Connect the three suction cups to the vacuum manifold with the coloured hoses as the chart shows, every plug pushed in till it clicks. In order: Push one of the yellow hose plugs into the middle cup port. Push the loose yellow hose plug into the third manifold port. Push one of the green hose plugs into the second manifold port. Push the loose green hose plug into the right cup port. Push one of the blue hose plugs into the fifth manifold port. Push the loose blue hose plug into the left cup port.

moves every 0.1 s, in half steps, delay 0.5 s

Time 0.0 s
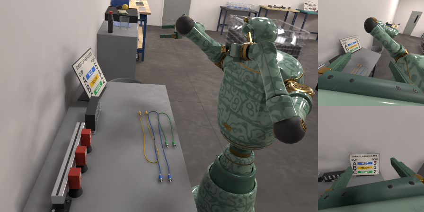C529 R512586647402516513509475596110e539559575 L574570519451525584587512547110e612599416

hold
B501497498
B505491492
B510482484
L494500505 B515473475
B519465468
R498502504 B522458463
B524453459
B525449455
B526448454
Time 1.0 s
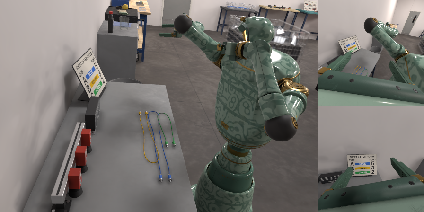C529 R512585654403516516512475596110e536559580 L569570524454525585589512545110e606599419

B526448455
B525451457
B523455460
B520462466
B517469473
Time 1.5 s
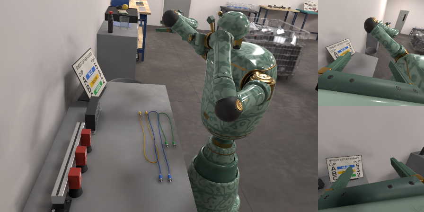C529 R508586689406516530526475593110e523559610 L546570552467525591594512531110e570599441

B512478480
B507487488
hold
hold
hold
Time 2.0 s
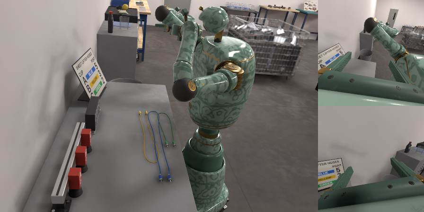C529 R510586724411517543538475589110e513559645 L528570583480525595598512517110e535599471

hold
hold
hold
hold
L492532496496500498460
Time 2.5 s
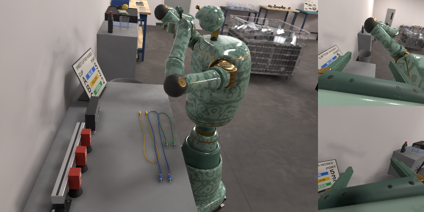C529 R511586730412516546541475588110e511559654 L526570589483525595598512515110e526599479

L481566495489498496460
L474592493485498494460
L472604491483498495460
L471610490481498495500
L470610488481498495500
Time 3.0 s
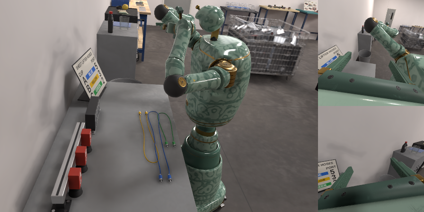C529 R511586730413516546541475588110e511559654 L526570589483525595598512515109e526599479

L471610490482498494500
L470610488482496494500
L470610488479496494500
L470610488479498494500
L468610490481498495500
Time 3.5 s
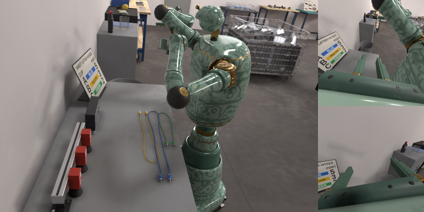C529 R511586730412516546541475588110e511559654 L518596587483539591599509515030e530609475

L468610490481498495500
L470608488481496495500
L473608489482496494500
L471608490482498494500
L470610488481498492500
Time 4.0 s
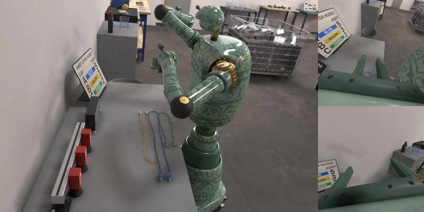C529 R511586730413517546541475588110e511559654 L509628584484555582599506515030e535621473

L469608487481496495500
L471608487481496495500
L471608487481498495500
L471604490482498494500e486518527
L474590490483498495500
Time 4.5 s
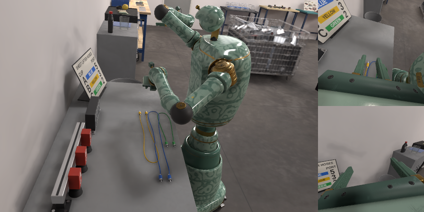C529 R511586730413516546541475588110e511559654 L502654581486567573599503516030e536627474

L480570491487498497500
L491540495492498499500
L497514497
hold
hold
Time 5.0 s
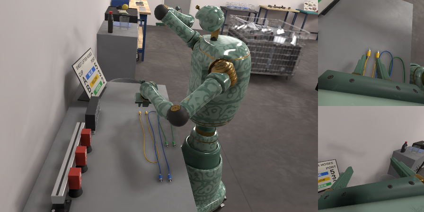C529 R511586730413517546541475588110e511559654 L495682578489579561598500517030e534633480

hold
L500498500
hold
L498496501
hold
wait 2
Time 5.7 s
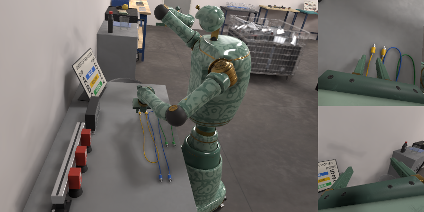C529 R511586730413516546541475588110e511559654 L493690577489582556598500518030e533635483

L502510522
L503522544
L502534550500502500500
L500538541
L500532526
L499522514
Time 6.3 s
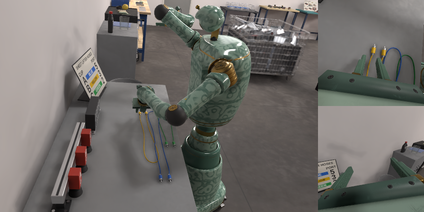C529 R511586730413516546541475588110e511559654 L492689578489582556598500518030e532635484

hold
hold
hold
L502500499500500500470
hold
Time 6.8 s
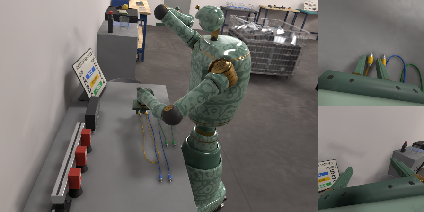C529 R511586730413517546541475588110e511559654 L492698588490582557598500517030e529641493

hold
hold
hold
hold
L501482502
L500464500500498500500
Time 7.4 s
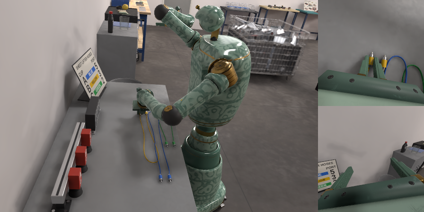C529 R511586730413516546541475588110e511559654 L492699588490582557598500517014e530642493

L497438490500488500500
L493422475502476499500
L488426448503470500500
L481442420501468502500
L479468401500468500500
L477486392499466498500
L477496390500466500500
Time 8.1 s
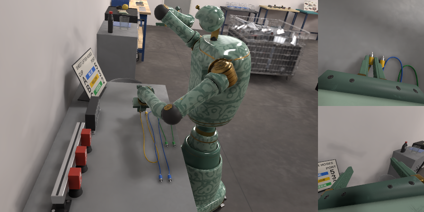C529 R511586730413516546541475588110e511559654 L492692588488582556598500521014e529639492

L479498388500466500500
L479498388500468500500
L477496390500466500500
L477498390500466500500
L479498388498466501500
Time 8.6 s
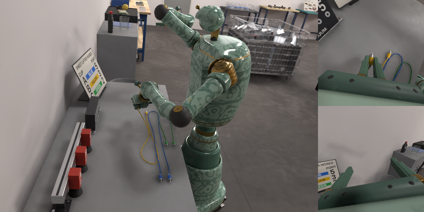C529 R511586730412516545541475588110e511559654 L487679567472581551588500548014e538632476

L477498387498466501500
L477496387500466500500
L480496387500468500500e538470477
L480496387500468500500
L479496388500466500500
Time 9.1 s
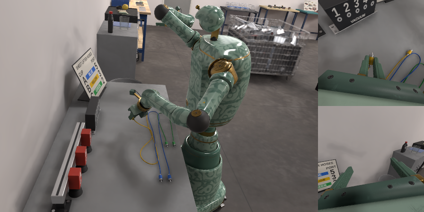C529 R511586730412516545541475588110e511559654 L482679538458581541569499572014e553627463

L480496390500466500500
L480496387497466500500
L480496387498466501500
L477500390500466500500
L468506394500466500500
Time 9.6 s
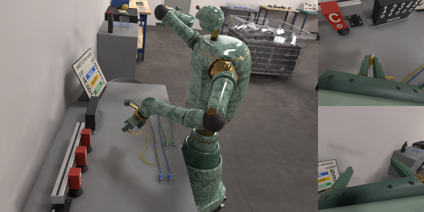C529 R511586730412516546541475588110e511559654 L476678508448581526545500590014e565620456

L450518410500466500500
L433532428500468500500
L431536456497474500500
L440532480497482500500
L463518496498490501500
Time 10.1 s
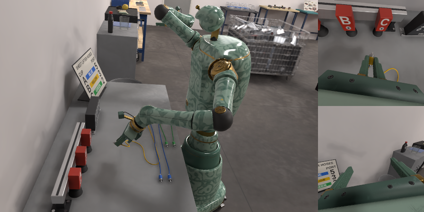C529 R511586730412516546541475588110e511559654 L471677479443581509515499599014e570617454

hold
hold
hold
hold
hold
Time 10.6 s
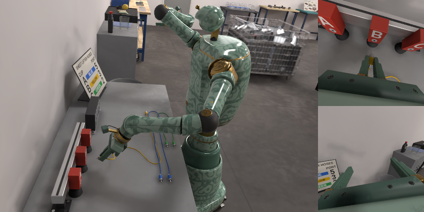C529 R511586730413517546541475588110e511559654 L456685462443582495491499600014e558624459

hold
L500500500
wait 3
L486496501499502498500
L472496500500504497500
L470496498500504497500
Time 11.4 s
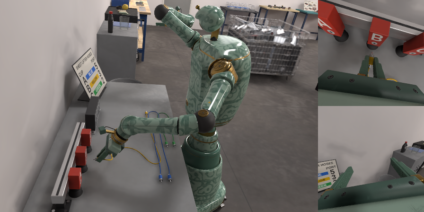C529 R511586730413516546541475588110e511559654 L454686462442581494489500599014e556625460

L480498498499502498500
L484498500
L486498499
L486498499
L486498499
L486498499
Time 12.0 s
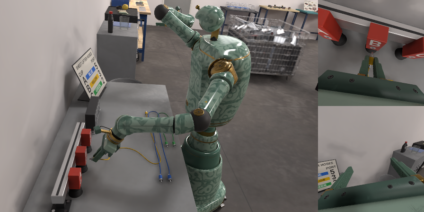C529 R511586730413517546541475588110e511559654 L449686462444582495491500600014e551626463

L484498500
L483498498
L482498500
hold
L490498500
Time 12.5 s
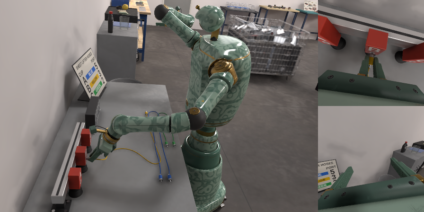C529 R511586730412516546541475588110e511559654 L446685462444583495491500600014e548626465

L498498501
L506498501
L507498502
hold
hold
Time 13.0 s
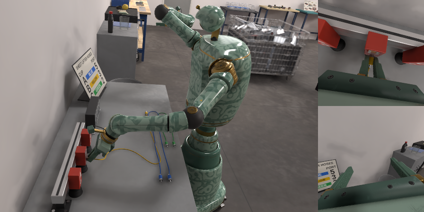C529 R511586730412516545541475588110e511559654 L445685462445583495491500600014e546627467

hold
L505496503502500499517
hold
hold
hold
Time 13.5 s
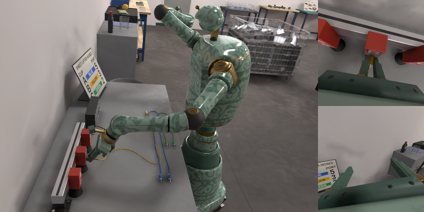C529 R511586730413516546541475588110e511559654 L445686462443582494491501600014e547627466

hold
hold
hold
hold
hold
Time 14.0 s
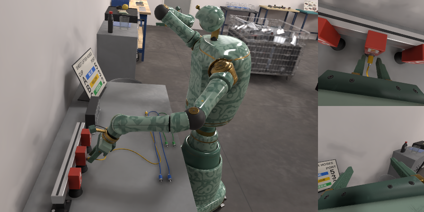C529 R511586730413516546541475588110e511559654 L445685462444582495491500600031e547626466

L502500499
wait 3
L513482500e514484486
L528462506498504501500
L546448525500514500500
L556446547500526500500
L557458573500532500500
L553476594502536499500
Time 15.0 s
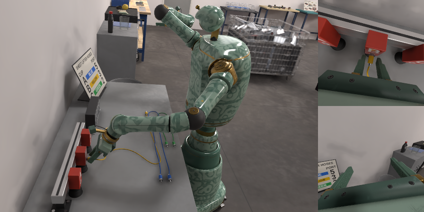C529 R511586730413516546541475588110e511559654 L446685462444583495491500600031e547626466

L549492605502536499500
L546500607502536499500
L544502608502536499500
L544500608500538500500
L544500608500538500500
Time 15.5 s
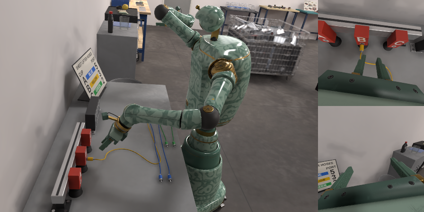C529 R511586730413516546541475588110e511559654 L458674473443582504509501600031e558619458

L544502608502536499500
L547502609502536499500
L547502609502536499500
L546502607500536500500e473508514
L546502607500536500500
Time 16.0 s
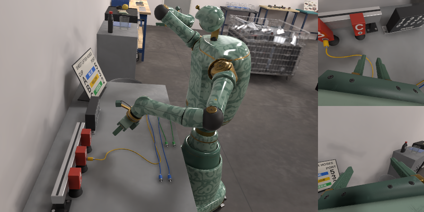C529 R511586730413516546541475588110e511559654 L469674501448582522541501591031e562619456

L546500604502536499500
L546500604502536499500
L546500604500536500500
L549504605500534500500
L548510603502534499500
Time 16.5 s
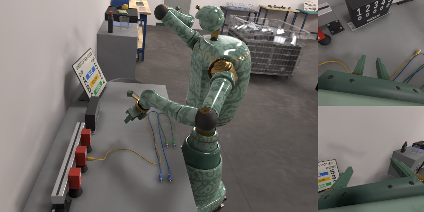C529 R511586730413516546541475588110e511559654 L481674529458583537567501574031e558622459

L546520601502536499500
L544532596500536500500
L541544588500534500500
L535548572500530500500
L527544553500524500500
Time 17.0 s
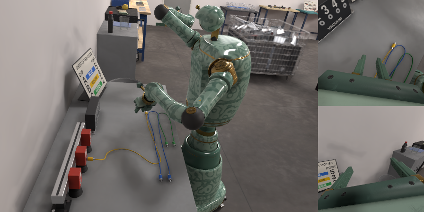C529 R511586730413516546541475588110e511559654 L493675556472583549587501549031e547627466

L516526529
L506508511501504502500
hold
hold
L495514517500500497490
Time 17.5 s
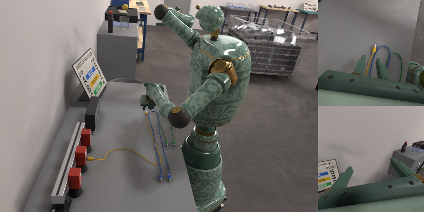C529 R511586730413517546541475588110e511559654 L503685578488583555598500521031e536635480

L494530533
L493536536
L496532529
L495526519
L497520513
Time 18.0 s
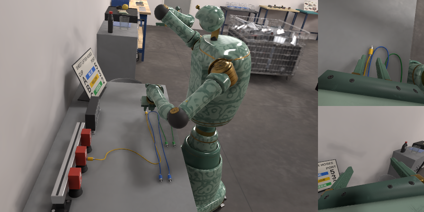C529 R511586730413516546541475588110e511559654 L504688581489582556598501518030e535637483

L499516508e495504509
L501514507
L501508504
hold
hold
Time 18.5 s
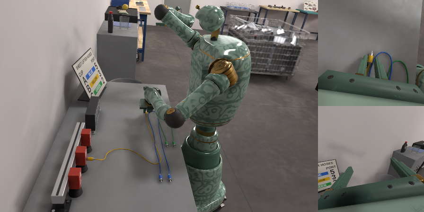C529 R511586730413516546541475588110e511559654 L502696589491583556598499517021e532643490

L500500500500500500480
hold
hold
hold
hold
hold
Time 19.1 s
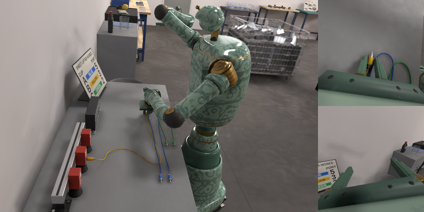C529 R511586730413516546541475588110e511559654 L502698590490582556598500518021e532643492

L500484500
L500468500500496500500
L496454498500484500500
L489448496500472500500
L478444489500464500500
L470446483500462500500
L461456475500460500500
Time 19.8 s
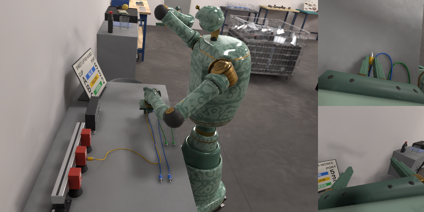C529 R511586730413516546541475588110e511559654 L502695590490582556598499519014e531642491

L452468469500460500500
L447478466500462500500
L444486463498462501500
L444490463498460501500
L444494463500460500500
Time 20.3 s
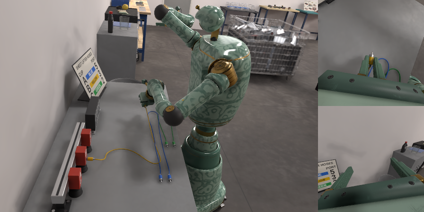C529 R511586730413516546541475588110e511559654 L497683587476583551590499544014e530640490

L444494463500460500500
L444494460498460501500
L444494463498460501500e487482506
L444496463500460500500e478466505
L444500466500462500500e474458509
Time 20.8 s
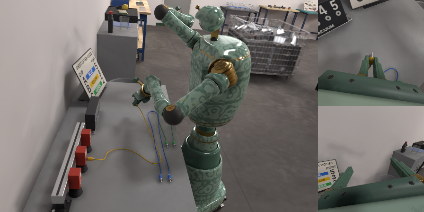C529 R511586730413516546541475588110e511559654 L483679578459583539569499573014e530638489

L442504467500462500500e473460514
L442508470498462501500e472464523
L443512474498460501500e471472531
L444518479500460500500e472480538
L446522482500462500500e474486544
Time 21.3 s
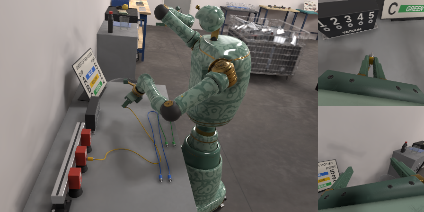C529 R511586730413516546541475588110e511559654 L468678568448583522538499592014e527634490

L451524488500470500500e479488543
L460522492500480500500e482488538
L476512496500490500500
hold
hold
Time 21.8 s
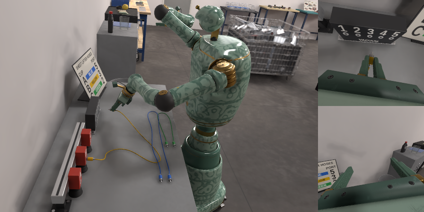C529 R511586730413517546541475588110e511559654 L452682561444583502504500600014e520626497

hold
L487500500500500503500e495494507
L476500499e493486511
L476498499e491484515
L482498500500502500500e493486511
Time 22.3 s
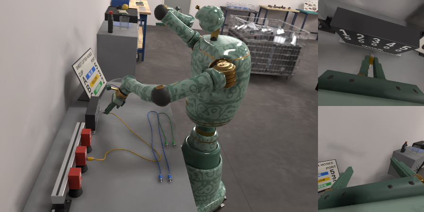C529 R511586730413517546541475588110e511559654 L445685559445583495491500600014e516624504

L486498499e495490509
L487498500e495490509
L487498500e495490509
L487498500e495490509
L486498499e495490509
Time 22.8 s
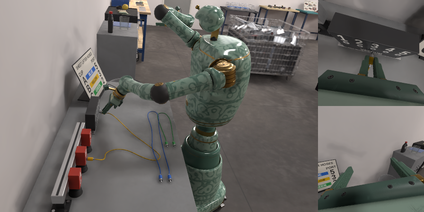C529 R511586730413516546541475588110e511559654 L441686559444582495491500600014e515622506

L483498498500500503500e495492509
L482500500
L480500498
hold
L489498499
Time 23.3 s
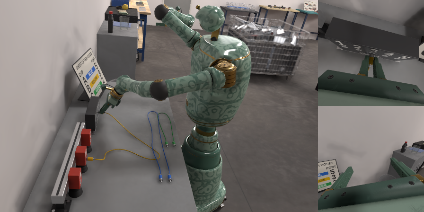C529 R511586730412516546541475588110e511559654 L438685559444583495491500600014e513619509

L497498500
L504498499
L506498501
hold
hold
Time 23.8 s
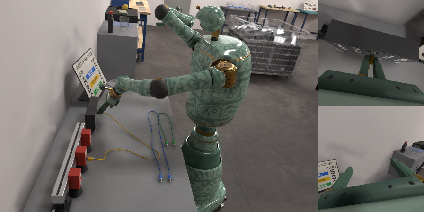C529 R512586730412516546541475588110e511559654 L437685559444583495491500600014e513618510

L506498501500500500517
hold
hold
hold
L500500500
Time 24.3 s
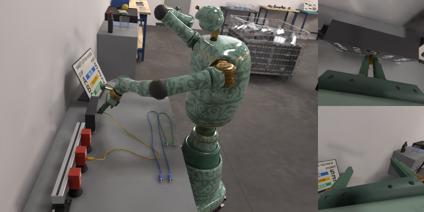C529 R511586730413516546541475588110e511559654 L437685559443582495491500600014e513618509

hold
hold
hold
L516480500
L531462500500496500500
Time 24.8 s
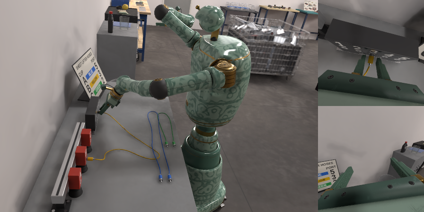C529 R511586730413516546541475588110e511559654 L438685559443582495491500600031e513618509

L546454496502482499500e497448484
L556456490502470499500e493432495
L564464481502462499500e494432499
L572476475500460497500e497442500
L576486469500458497500e500452500
L576494467500458497500e502466496
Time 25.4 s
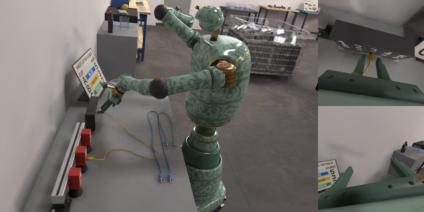C529 R511586730413516546541475588110e511559654 L442681559443582494489500599031e513612506

L576500464500458497500
L577502465500458497500
L577502465502460499500
L577502465502460499500
L577502465500458497500
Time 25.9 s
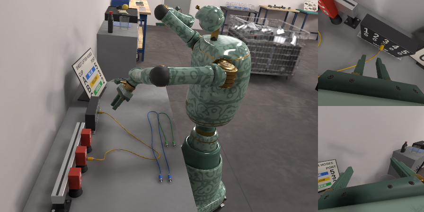C529 R511586730413516546541475588110e511559654 L457674554448583478460499592031e512600505

L577502465500458497500e502486496
L579502467500458497500e502484499
L579502467500458497500e504492492
L580502468500458497500
L580504468502460499500
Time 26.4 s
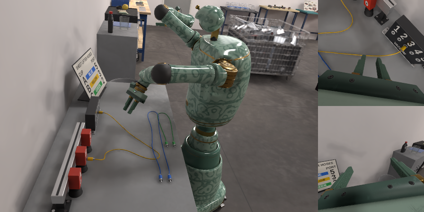C529 R511586730412516546541475588110e511559654 L477674545459583463430498572031e513597502

L579510467502460499500
L577514468500458497500
L577520471500458497500
L575526472502458499500
L571536473502460499500
